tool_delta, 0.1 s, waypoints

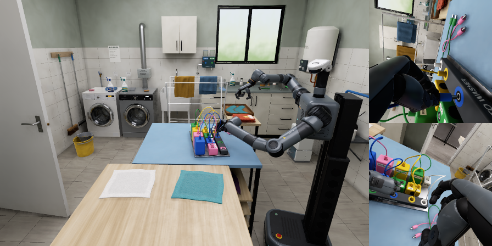R 467 407 1682, -1 99 -15, -96 4 29, 31, tips 17 14 109, 27 79 110, 6 43 75, -13 41 67. L 269 633 1581, -62 71 33, -21 25 -95, 0, tips 16 -37 125, 24 -51 125, 6 -48 125, -13 -47 121. Base. Camera 736, 0 34 94, 100 0 0

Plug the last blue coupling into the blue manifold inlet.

R501500500499501499501t500499500i500500500m500500500r500500500 L503501504t502486496i499509497m500503498r500500500 B500500500
